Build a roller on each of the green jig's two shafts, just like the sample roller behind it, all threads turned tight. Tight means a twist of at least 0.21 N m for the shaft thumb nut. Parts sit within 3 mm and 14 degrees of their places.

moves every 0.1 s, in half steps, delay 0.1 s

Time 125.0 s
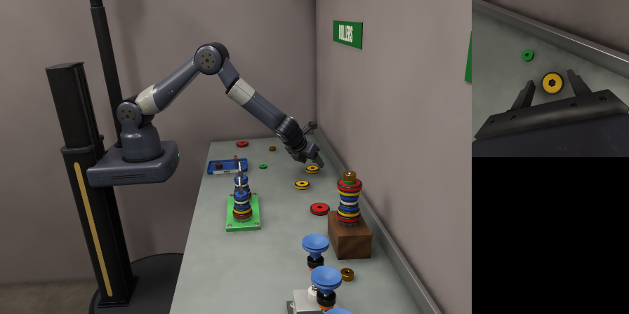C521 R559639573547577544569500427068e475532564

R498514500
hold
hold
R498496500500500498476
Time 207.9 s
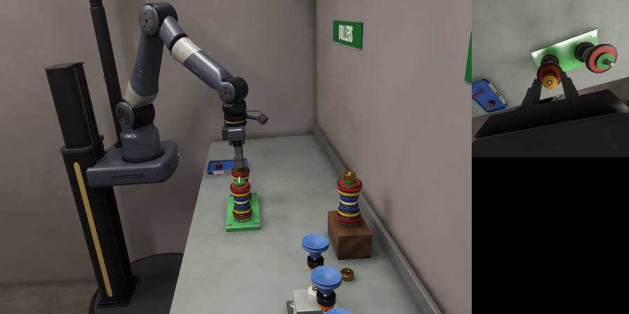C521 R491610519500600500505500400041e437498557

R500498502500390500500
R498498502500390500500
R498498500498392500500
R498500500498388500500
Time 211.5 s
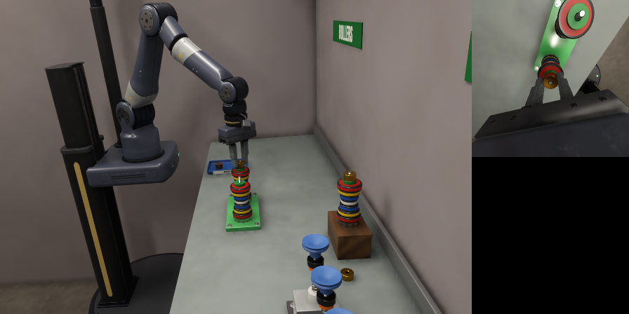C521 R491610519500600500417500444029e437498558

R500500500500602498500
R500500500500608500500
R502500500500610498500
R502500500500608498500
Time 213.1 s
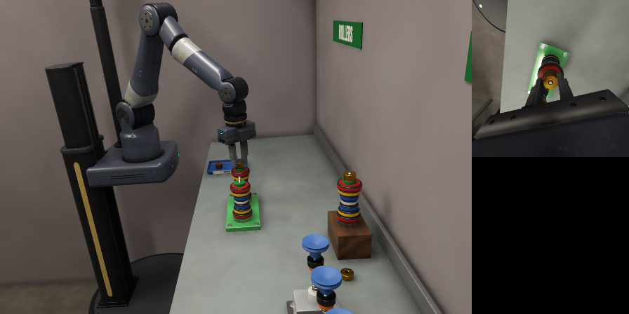C521 R490610519499600501587500548029e437498557

R503500494498612498500
R503500494498608498500
R501500494498610498500
R500500496498608498500
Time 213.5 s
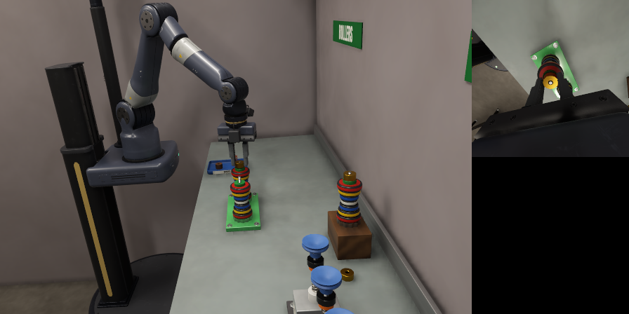C521 R491611519500600501595501468029e438498557

R500500496498610500500
R500500496500610500500
R498500496500608498500
R498500496498600500500
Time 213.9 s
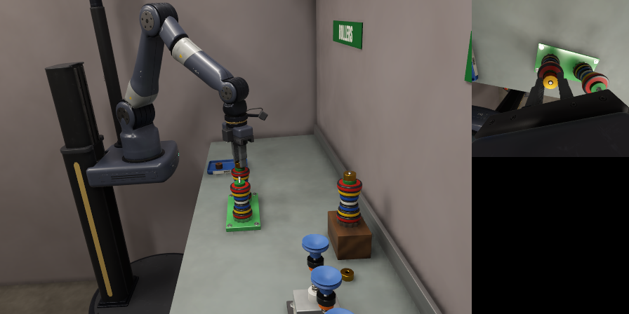C521 R491611519500600501540501408029e438498557

R498500498498590500500
R498500498500572500500
R498500498500554500500
R498500498500530500500
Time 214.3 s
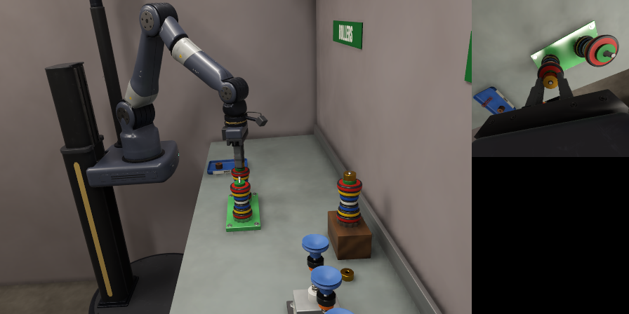C521 R491611519500600500475500403029e438498557

hold
hold
R498500498500500500512
hold
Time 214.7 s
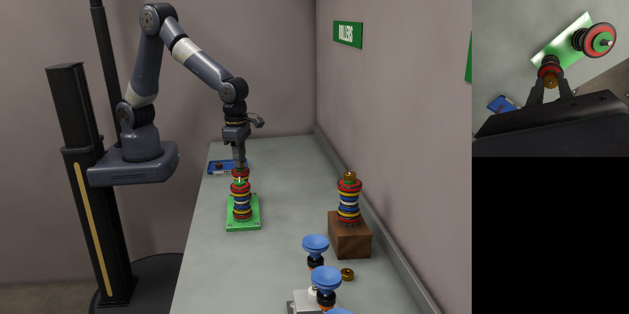C521 R491611519500600500462500407029e438498557

hold
hold
R500498502500492500500
R500498502500464500500
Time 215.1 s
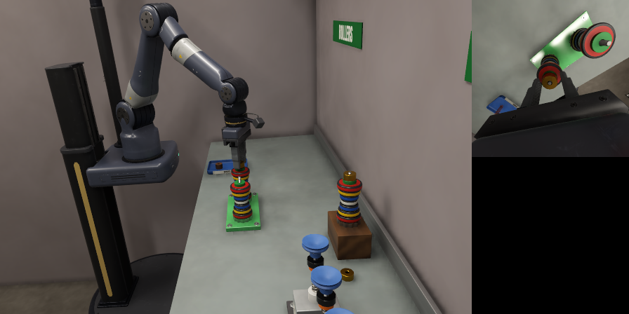C521 R491611518500600500462500408041e438498557

R500498500500434500500
R498500500500412500500
R498500500500398500500
R498498502500392500500
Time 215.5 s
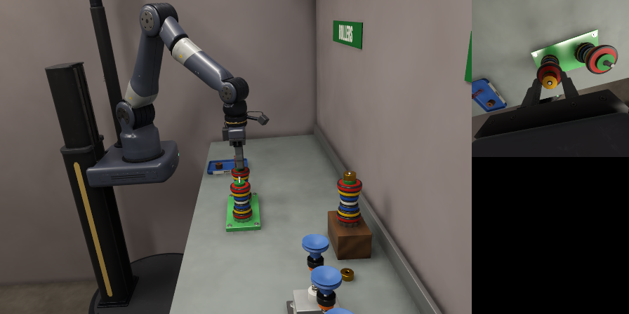C521 R491611519500600500506500400041e438498557

R500498502500390500500
R500500500500392500500
R498500500500390500500
R498500500500388500500
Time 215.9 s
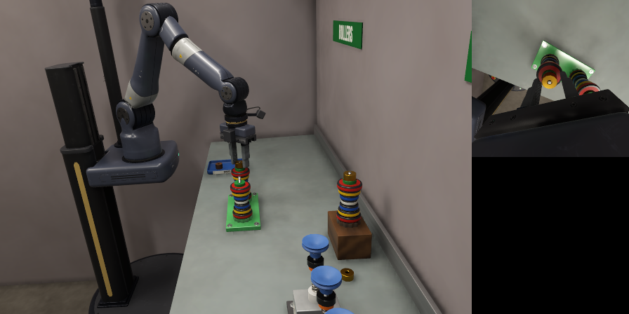C521 R491611519500600500576500435041e438498557

R498498500500390500500
R500498500500390500500
R500498500500392500500
R500500500500392500500
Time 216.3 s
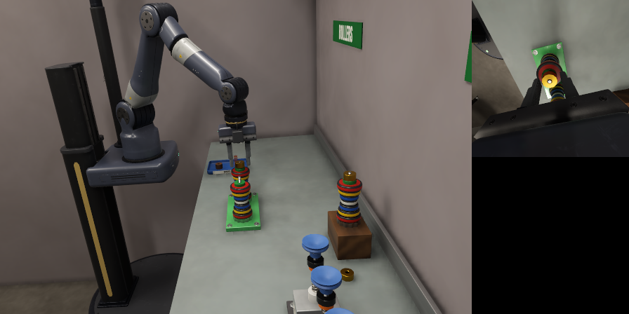C521 R491611519500600500599500514041e438498557

R498500500500390500500
R498500502500390500500
R498498502500390500500
R500498500498392500500
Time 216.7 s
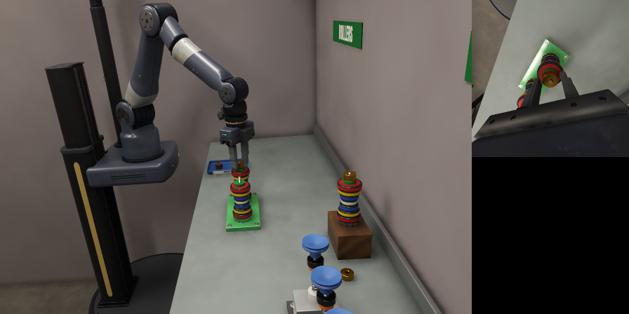C521 R491611519500600500556500583041e438498557

R500500500498390500500
R498500500500390500500
R498500500500392500500
R498498500500392500500
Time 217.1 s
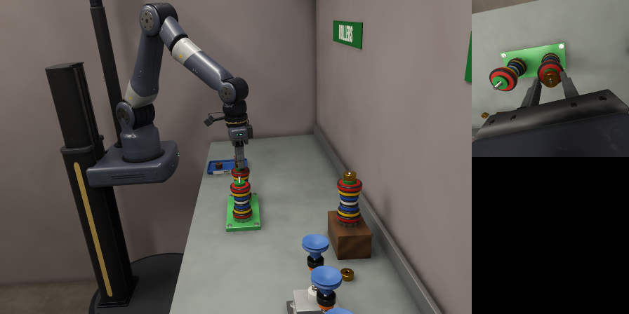C521 R491611519500600500477500597041e437498557

R500498502500390502500
R500498500498388500500
R498500500500392500500
R498500500500390500500
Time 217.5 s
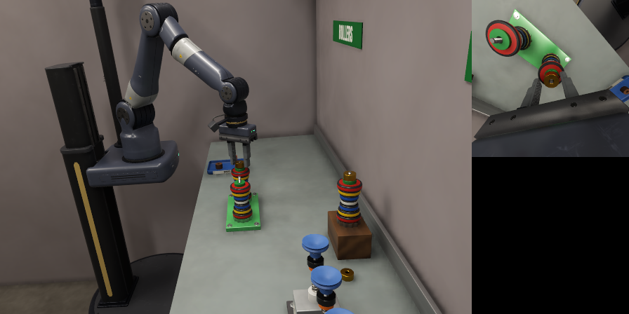C521 R491611519500600500413500549041e438498557

R500500500500392500500
R498498502498400500500
R498498502498412500500
R500500500500428500500
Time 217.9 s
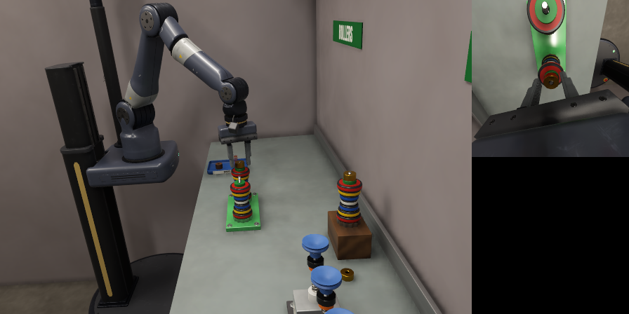C521 R491611519500600500404500472041e437498557

R500500500500446500500
R498498500500470500500
hold
hold
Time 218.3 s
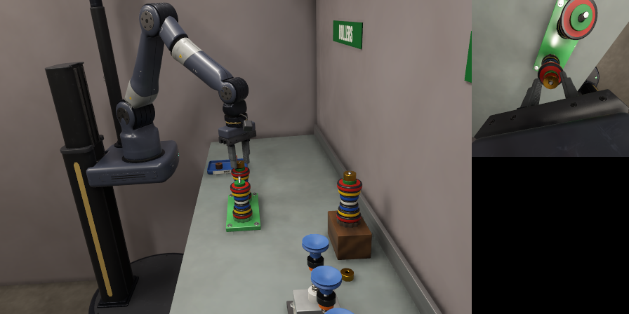C521 R491611519500600500424500435041e437498557

R500500500500502500476
hold
R498500500500500500500
hold
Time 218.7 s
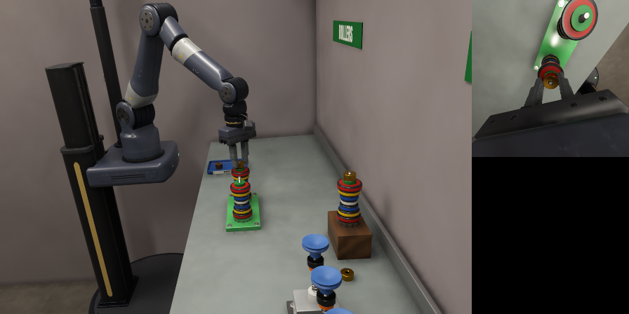C521 R491611519500600500424500436031e438498557

R498500502500506500500
R498500502500534500500
R498500502500564500500
R500500500500588500500
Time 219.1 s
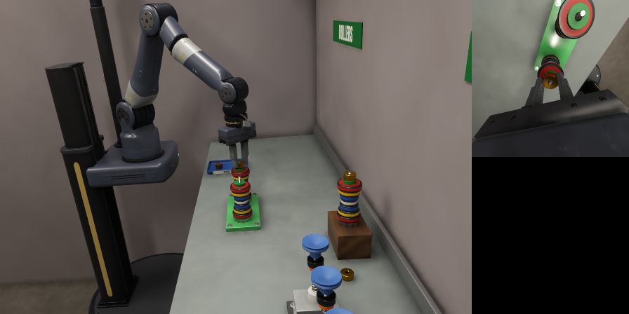C521 R491611519500600500417500444029e437498557

R500500500500602498500
R500500500500610498500
R502500500500608498500
R502500500500610498500
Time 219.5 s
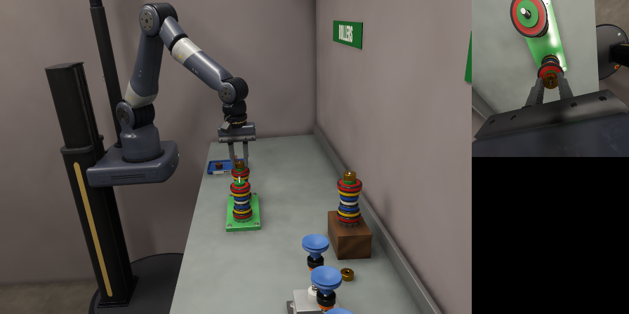C521 R491611518500600500401500514029e437498557

R502500500500608498500
R504500500500610498500
R504500500500610498500
R504500500500608498500
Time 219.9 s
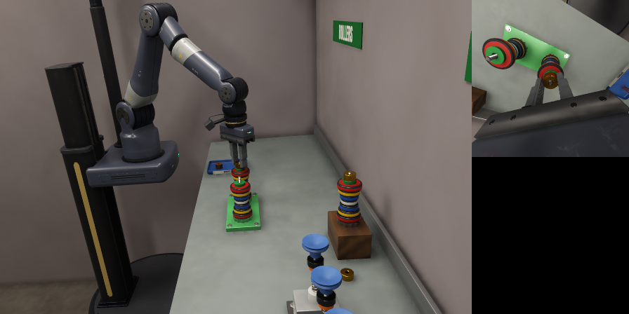C521 R490611519499600500444499583029e438498557

R504500498500610498500
R504500498500610498500
R504500498498610498500
R504500496498610498500
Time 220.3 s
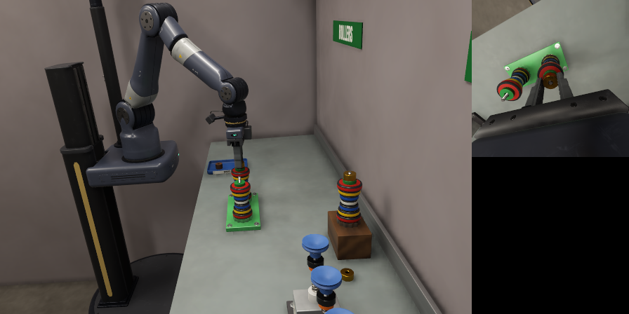C521 R490611519499600501523500597029e438498557

R504500496498610498500
R504500496498608498500
R504500496498612498500
R503500494498610498500
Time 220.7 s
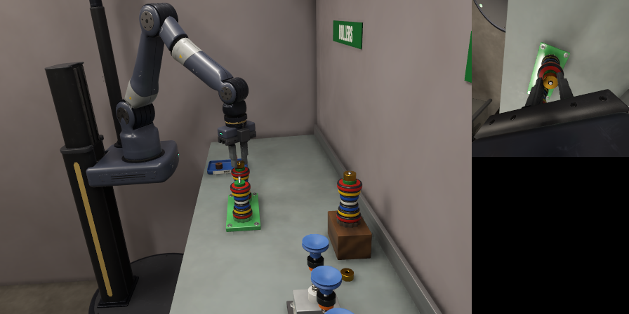C521 R490611519499600501582500558029e438498557

R503500494498608498500
R503500494498610498500
R501500494498612498500
R501500494498610500500
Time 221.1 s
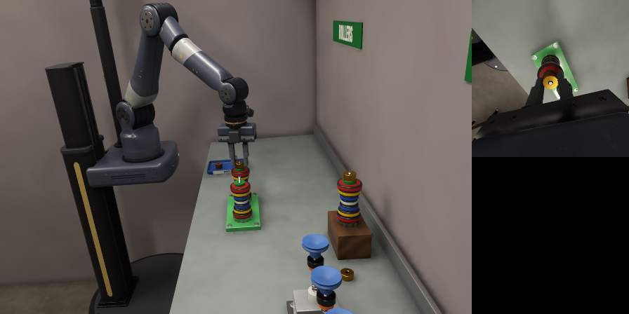C521 R491611519500600501595501469029e438498557

R500500496498608500500
R500500496498610500500
R498500496498610500500
R498500496498600500500
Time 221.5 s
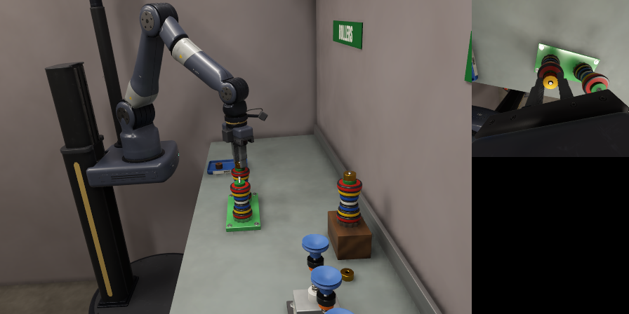C521 R491611519500600501550501413029e438498557

R498500496498590500500
R498500498498572500500
R498500498500554500500
R498500498500530500500
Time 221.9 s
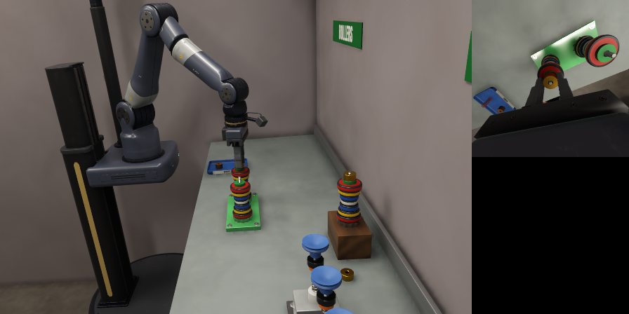C521 R491611519500600501475500403029e438498557

hold
hold
R498500500498498500512
hold
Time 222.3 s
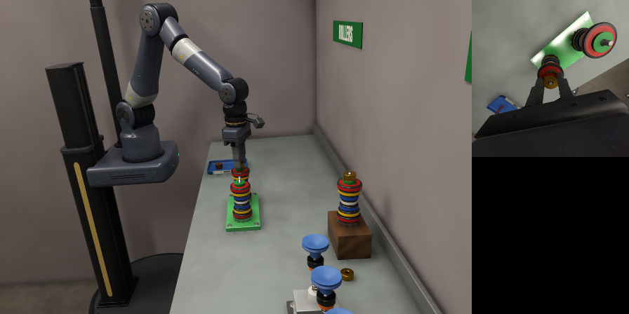C521 R491611519500600501462500407029e438498557

R498498500500500500500
hold
hold
R500500500500480500500
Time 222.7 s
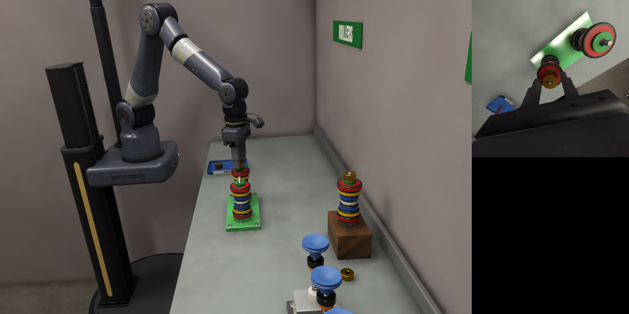C521 R491611519500600500462500407041e438498557

R500500500500450500500
R500500500500422500500
R498498500500404500500
R498498500500394500500
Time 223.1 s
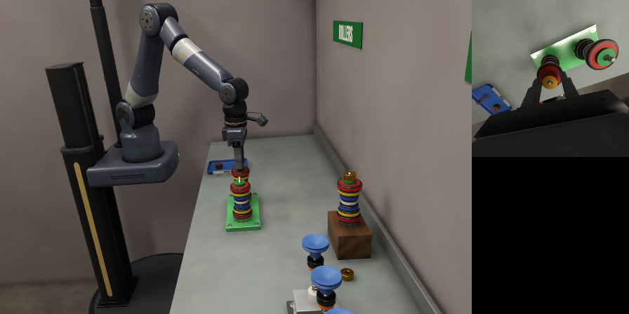C521 R491611519500600500496500400041e438498557

R498500502500390500500
R500500502500390500500
R500498500500390500500
R498498500500390500500
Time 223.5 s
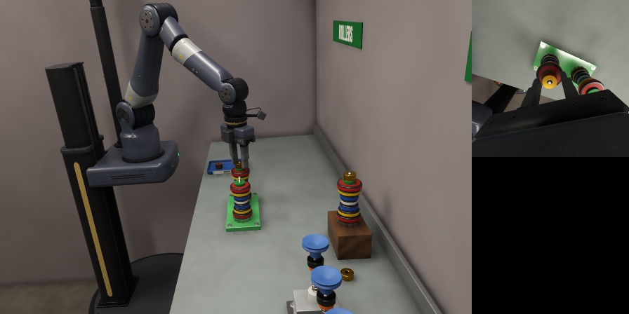C521 R491611519500600500570500429041e438498557

R498500500500390500500
R500500500498390500500
R500500500498390500500
R498498502500392500500
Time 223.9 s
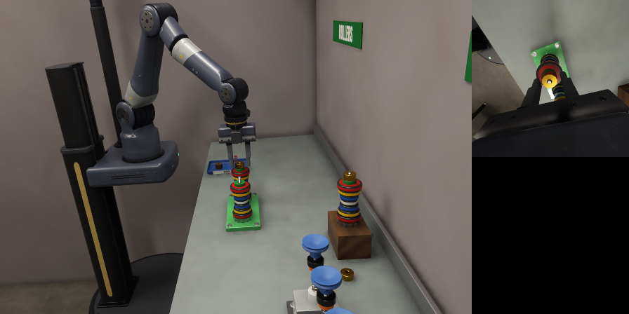C521 R491611519500600500600500504041e438498557

R498498500500392502500
R498500500500390502500
R500500500500390500500
R500498500500392500500
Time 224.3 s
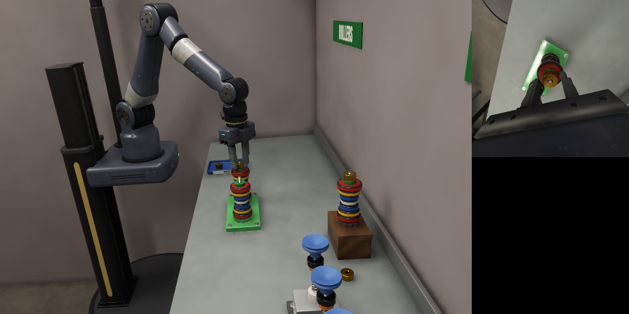C521 R491611519500600500565500576041e438498557

R498498500500390500500
R498500502500388500500
R498500502500390500500
R500498500498392500500
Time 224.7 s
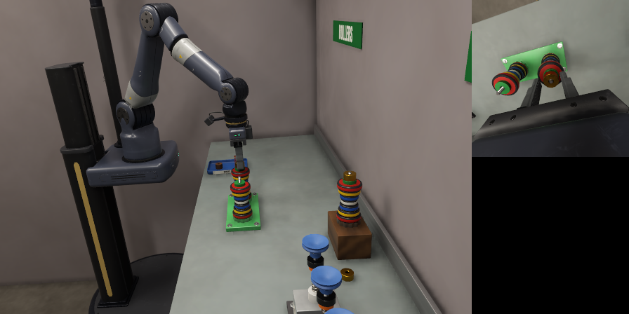C521 R491611519500600500498500600041e438498557

R500498500498390500500
R498500500500390500500
R498500500500390500500
R500500500500392500500
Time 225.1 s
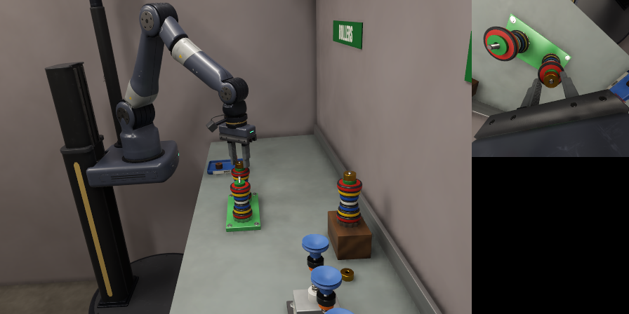C521 R491611519500600500418500558041e438498557

R500498502498390500500
R498498500498396500500
R498498500500402500500
R498500500500418502500
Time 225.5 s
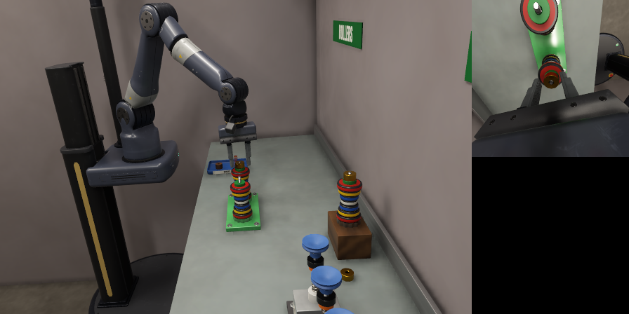C521 R491611519500600500402500480041e437498557

R500500500500436500500
R500500502500460500500
R498498500500482500500
hold
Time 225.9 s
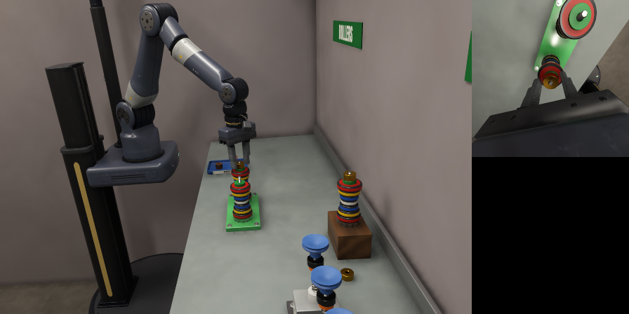C521 R491611519500600500423500437041e438498557

R500498500500500500476
hold
hold
hold
